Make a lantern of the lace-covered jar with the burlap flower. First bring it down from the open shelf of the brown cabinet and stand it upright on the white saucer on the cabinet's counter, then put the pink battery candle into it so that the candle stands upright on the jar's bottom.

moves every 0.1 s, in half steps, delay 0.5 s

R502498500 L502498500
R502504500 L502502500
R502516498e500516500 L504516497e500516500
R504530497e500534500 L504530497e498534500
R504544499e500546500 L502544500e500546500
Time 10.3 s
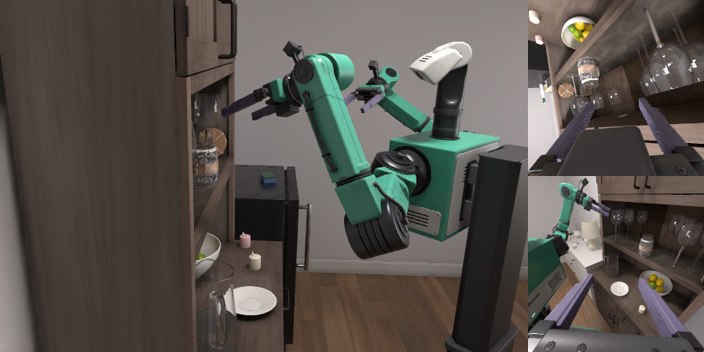C516 R567543598437535431428507569080e654570617 L487533493428541556433483428080e550571429

R502554500e504548499 L502552500e508550498
R502552500e504546499 L502552500e508550498
R504540497e502542500 L504542497e504542499
R504534497e498540500 L504536497e498538500
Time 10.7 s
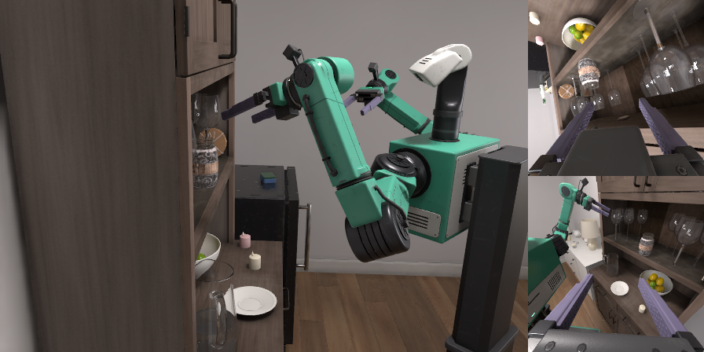C516 R567547597437535431428507569080e654573617 L488537493428541556433483428080e550574429

R504538497e498542500 L504538497e498540500
R502542500e500542500 L502540500e498542500
R502540500e498540500 L502538500e498540500
R502528500e494534501 L502528500e492532502
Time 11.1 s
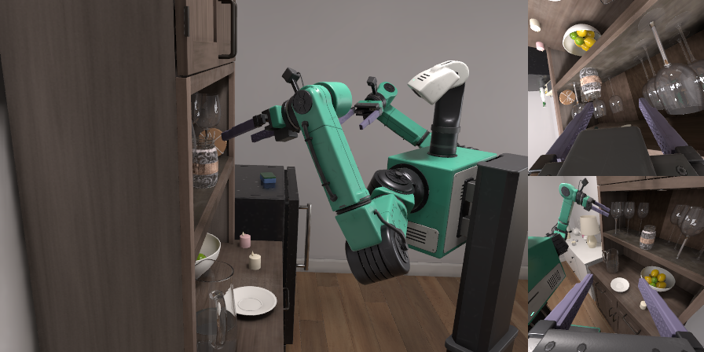C516 R567557598437535431428507569080e655583617 L487548493428541556433483427080e551585429

Re494520501 Le490518502
hold
hold
hold
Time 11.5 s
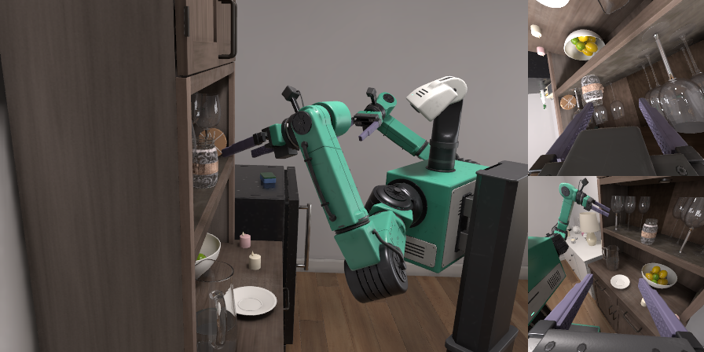C516 R567566598437535431428507569080e655592617 L487556493428541556433483428080e551593429

hold
L499500506493506505500
L493502514486512511500
L489502518480516514500
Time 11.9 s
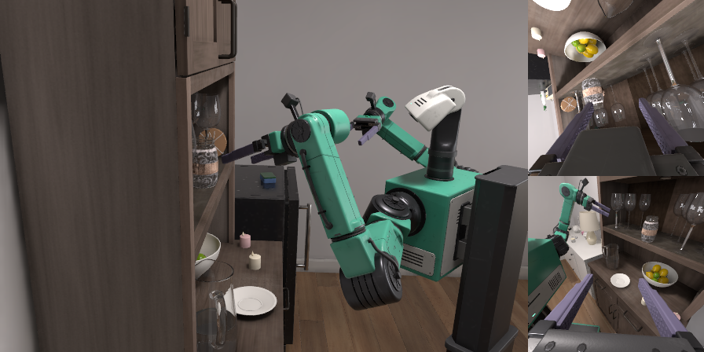C516 R567568598437535431428507569080e654595617 L487558493428541556433483428080e549595429

L487502519476518515500
L488502521473520518500
L488502523473520518500
L486502523473520518500
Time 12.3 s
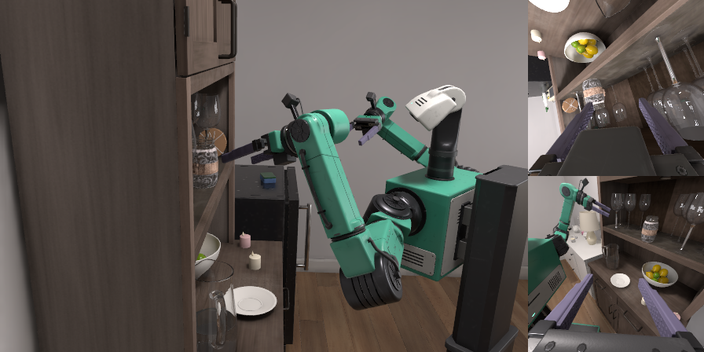C516 R567568598437535431428507569080e654595617 L487558494429542557431477432080e548595430

L486502523473520518500
L486502523475520517500
L486502521475520517500
L488502521473520520500
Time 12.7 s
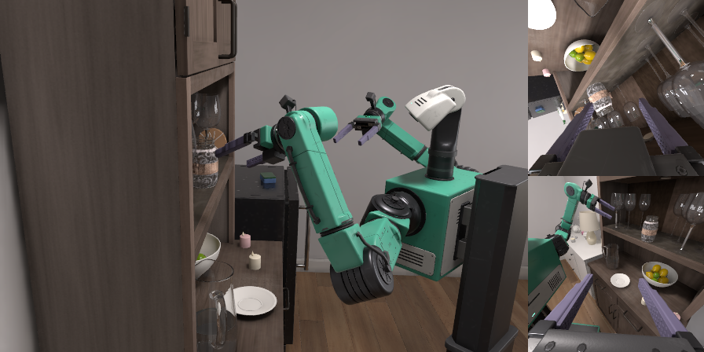C516 R567568598437535431428507569080e654595617 L483559499432545559426456448080e544593431

L488502521473520520500
L486500523475520517500
L486500523475520517500
L486502523473520518500
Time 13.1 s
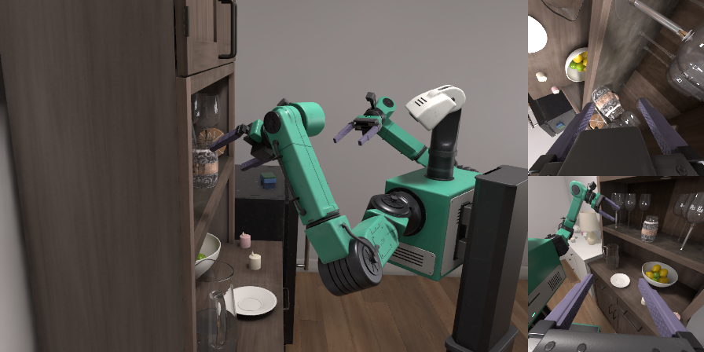C516 R567568598437535431428507569080e654595617 L480560504436548560427439470080e539590434

L486502521473520518500
L488502521473520520500
L488502523475522519500
L490500522475520517500
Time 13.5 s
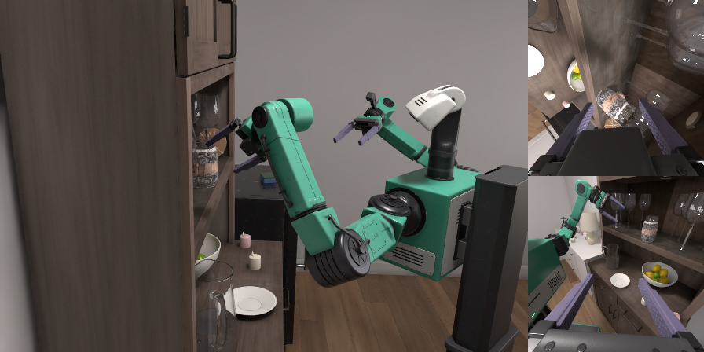C516 R567568598437535431428507569080e654595617 L476560509438552559433426495080e534587437

L490500520473520518500
L490502520473520518500
L492502522473520518500
L492500522475520519500
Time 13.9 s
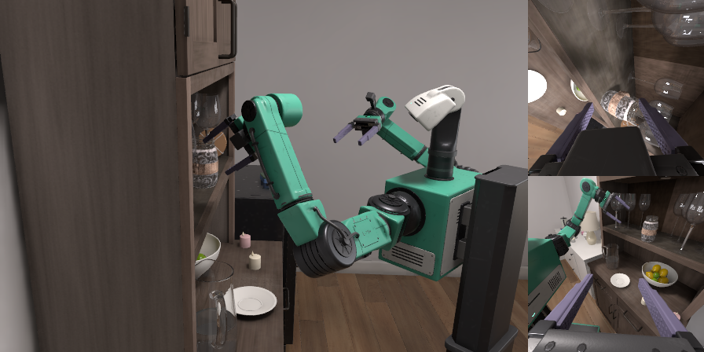C516 R567568598437535431428507569080e654595617 L473561514440555558445419520080e529585441

L494500522475520519500
L496500521473520518500
L498500523473520518500
L498500523473520518500
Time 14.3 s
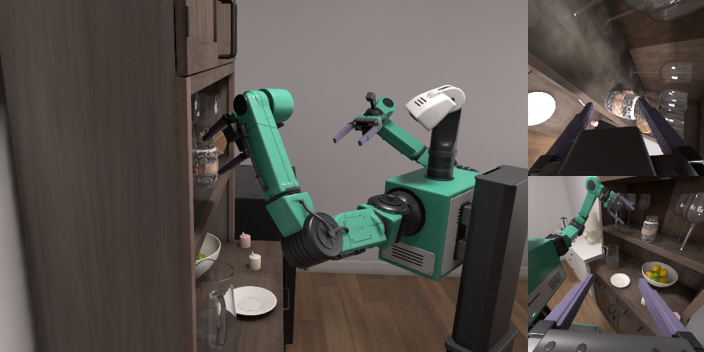C516 R567568598437535431428507569080e654595617 L470562519442560556460420544080e523584447

L498500523473520518500
L500500522473520518500
L500500522475520519500
L502498522475520519500
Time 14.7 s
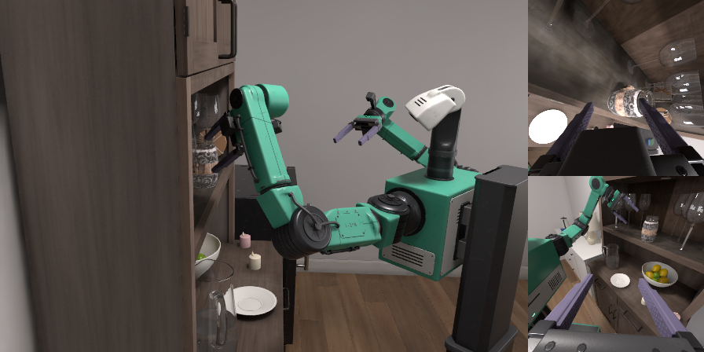C516 R567568598437535431428507569080e654595617 L468562524442563553479427565080e519582453

L504498522473520518500
L504498522473520518500
L507498523473520518500e494488520
L509500523473520518500
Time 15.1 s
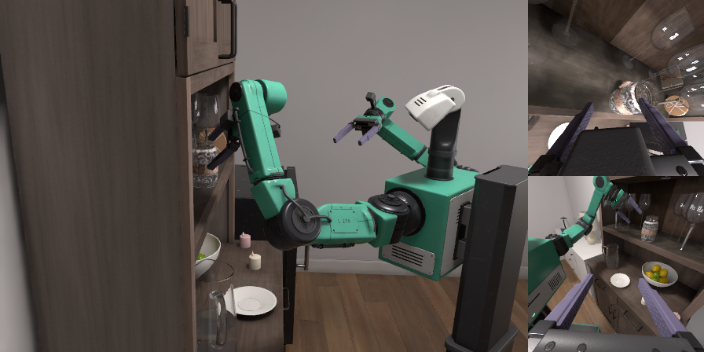C516 R567568598437535431428507569080e654595617 L468563529442565549499440580080e515581459

L508498521475520519500
L511498522475520517500
L511498522473520518500
L511498524473520518500
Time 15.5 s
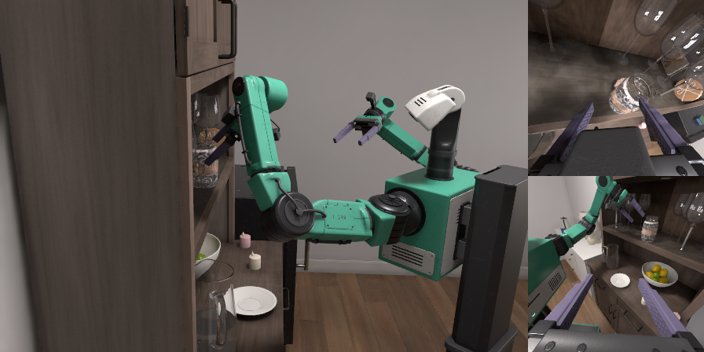C516 R567568598437535431428507569080e654595617 L468563534440567544519458589080e513579464

L512498522475520517500
L511498516480516514500
L509498513486512511500
L505498505493506505500
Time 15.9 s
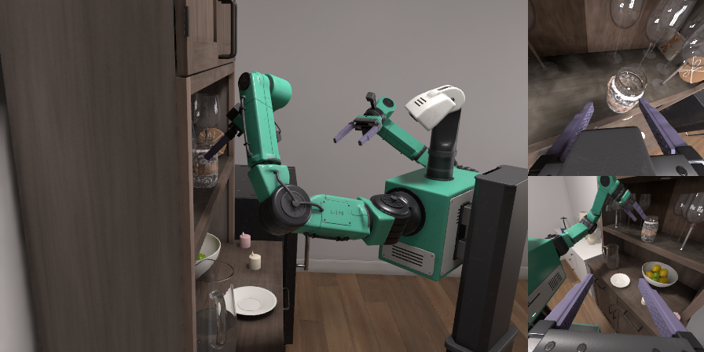C516 R567568598437535431428507569080e654595617 L470563539438567540537480591080e512576469

hold
L502498498500500500500
hold
L500498500
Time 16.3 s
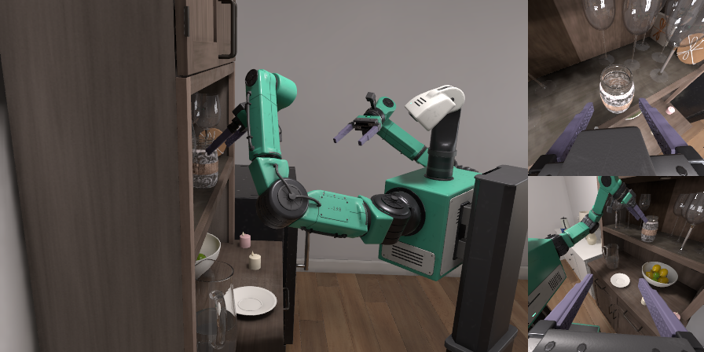C516 R567568598437535431428507569080e654595617 L472562544435567537549499587080e511575472

L484498509
L463498521
L452498528
L452502528
L460504522500500502500
L471504516
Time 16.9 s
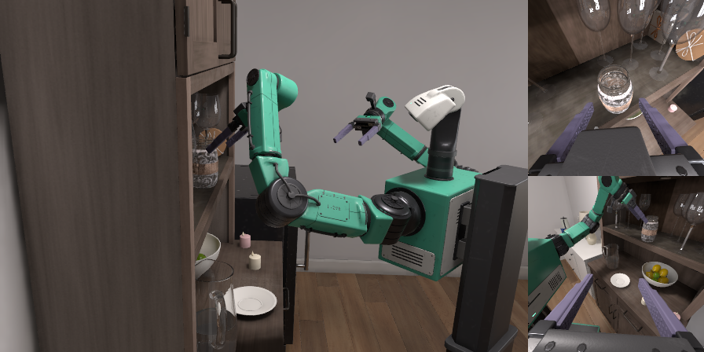C516 R567568598437535431428507569080e654595617 L471562544435567537550500587080e511575473

L485502507
hold
hold
L502498498500500502460
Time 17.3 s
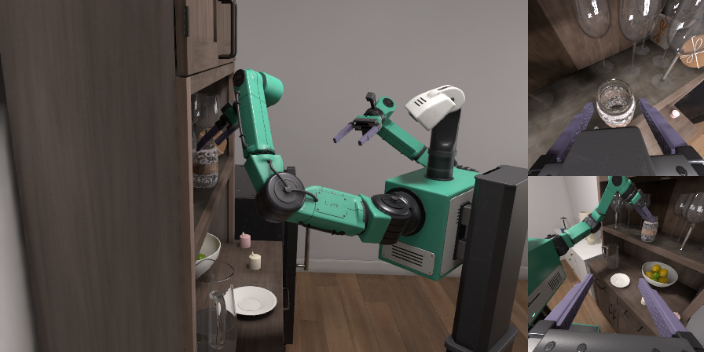C516 R567568598437535431428507569080e654595617 L461563550436567537550500587080e510574479

L502498500500500500460
L502500500500500500460
L502498500500500500460
L502500498500500500490
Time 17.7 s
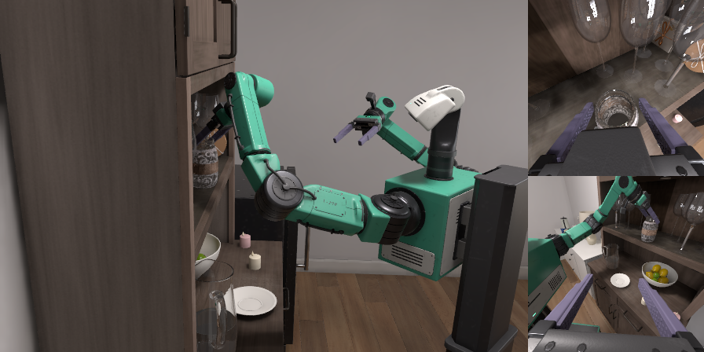C516 R567568598437535431428507569080e654595617 L458563552435567537550500587080e510574480

L502500498500500500490
L502498498500500500490
L502488498
L504478497
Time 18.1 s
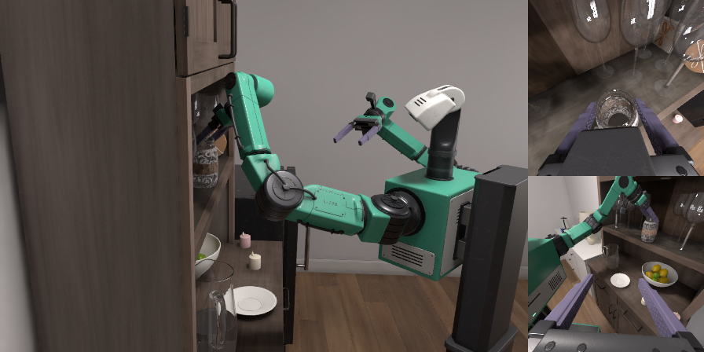C516 R567568598437535431428507569080e654595617 L458563552435566537550500587067e510574480

L504480499
hold
L505492497
hold
L504496497
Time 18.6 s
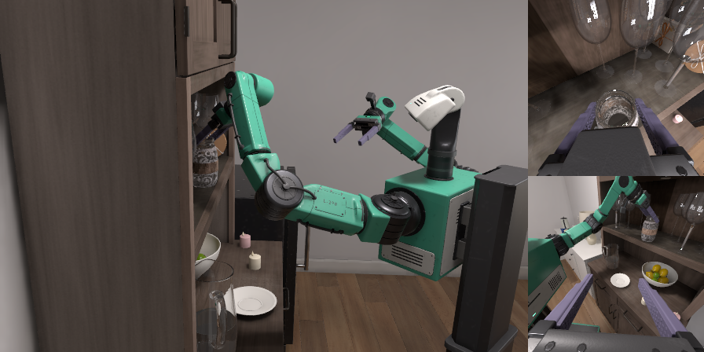C516 R567568598437535431428507569080e654595617 L457562552435567537550500587067e510573481

hold
hold
hold
hold
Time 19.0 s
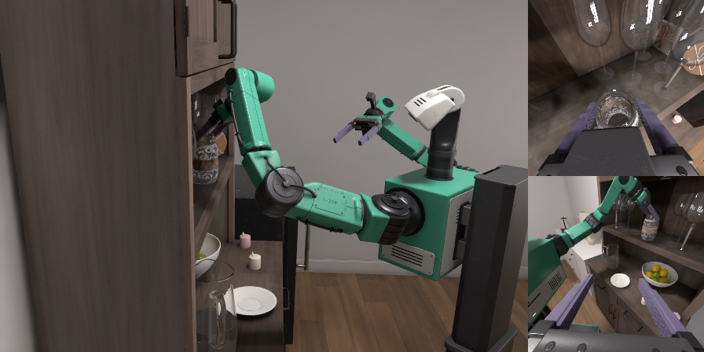C516 R567568598437535431428507569080e654595617 L458560552435566537550500587067e510572481

hold
L504494497
hold
L505496497
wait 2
L530496496500508500500
L558496493502518500500
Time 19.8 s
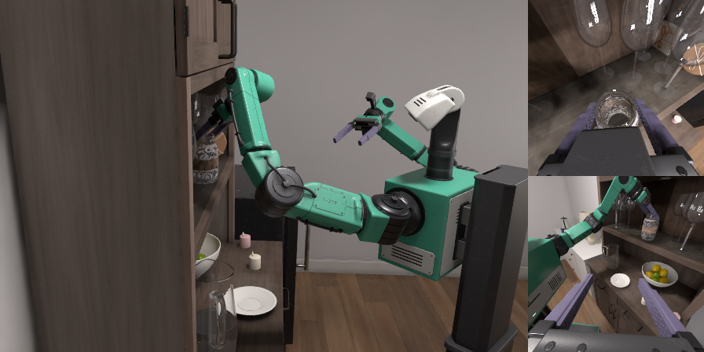C516 R567568598437535431428507569080e654595617 L458560552435566537550500587067e510572481

L585494487502528500500
L603498486500534500500
L605516485498536500500
L593540488500532500500
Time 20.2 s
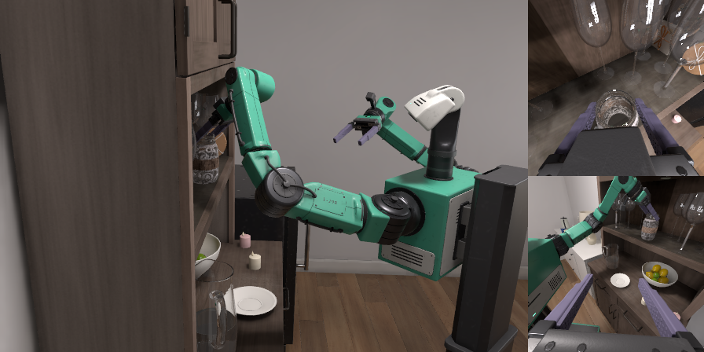C516 R567568598437535431428507569080e654595617 L460560552436567538552500586067e510572480

L564568492500524498500
L533592493498514498500
L513602495498508498500
L507604495500506498500
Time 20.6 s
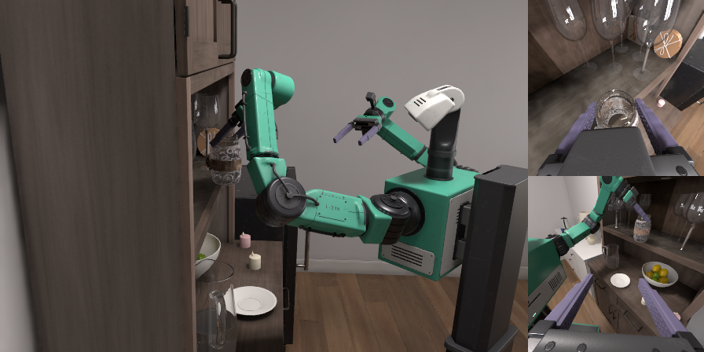C516 R567568598437535431428507569080e654595617 L479561549446566552569500572067e511576471

L506604491
L507604484498504500500
L508602478498504500500e550504443
L511600473e552500451
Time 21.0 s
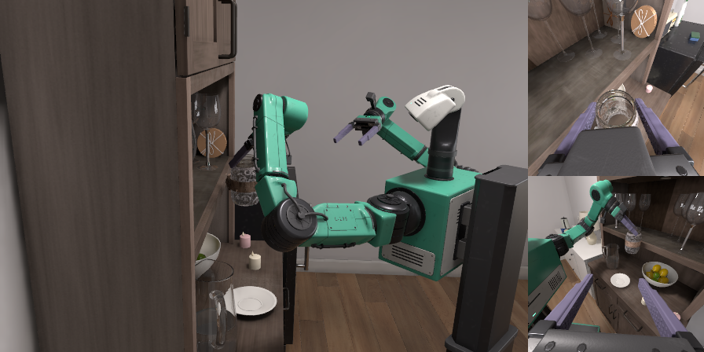C516 R567568598437535431428507569080e654595617 L488580548452566558577500563067e516584456

L512598469500502498500e552498455
L513598463e553494461
L514594458498502500500e552494465
L516590458498502500500
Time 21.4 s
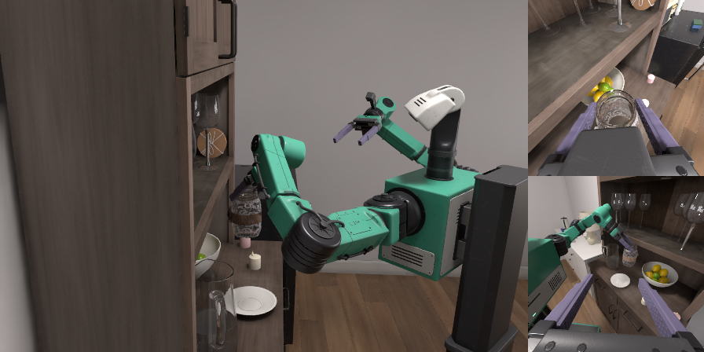C516 R567568598437535431428507569080e654595617 L489602546454566560579500561067e527585443

L513572465
L511552471
L507526484
L503506495
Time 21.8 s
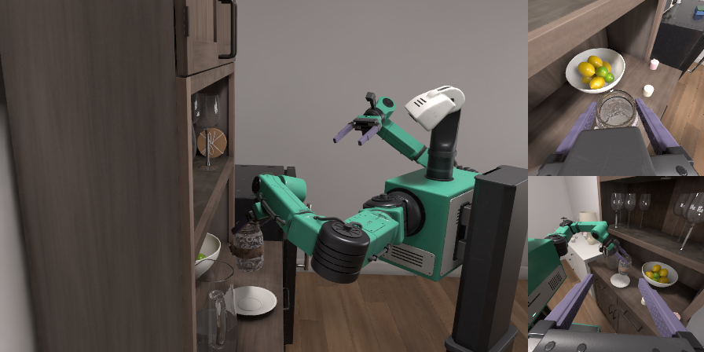C516 R567568598437535431428507569080e654595617 L491624539455566560580500560067e539584434

hold
L502498498500502500500
hold
L504496497500500500500
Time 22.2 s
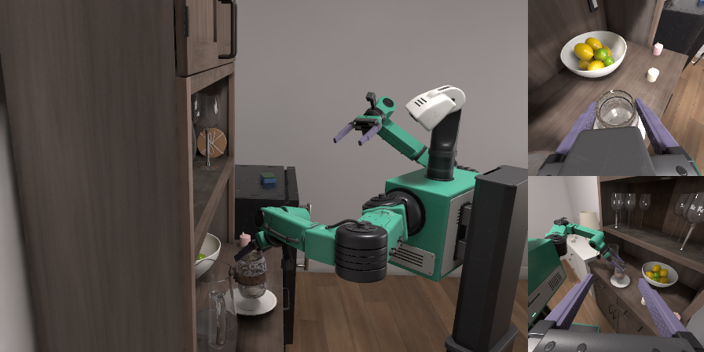C516 R567568598437535431428507569080e654595617 L493636534455566561580500560067e545582431

hold
L502496500
L502500500502500502500
L500512500505500505500
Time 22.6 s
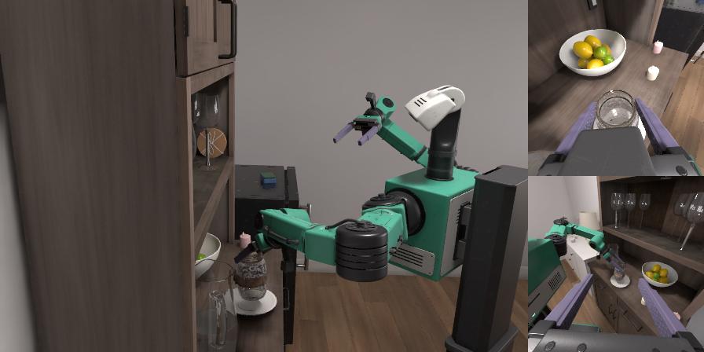C516 R567568598437535431428507569080e654595617 L492636533456566561581500559067e545582431

L500522500510500508500
L502524500510500508500
L504524497507500505500
L504520499
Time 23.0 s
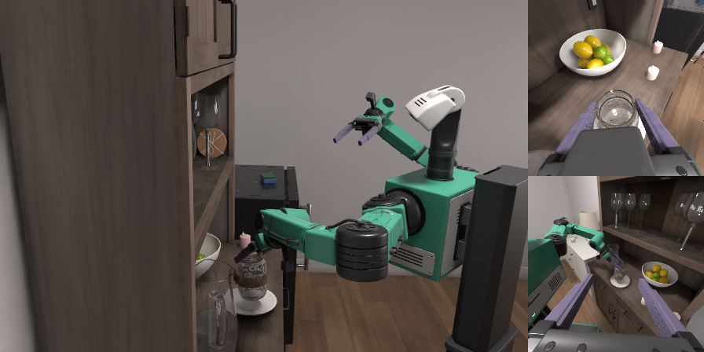C516 R567568598437535431428507569080e654595617 L493636534456566561581500559067e545582431

L504516499500500502500
L502508500
hold
hold
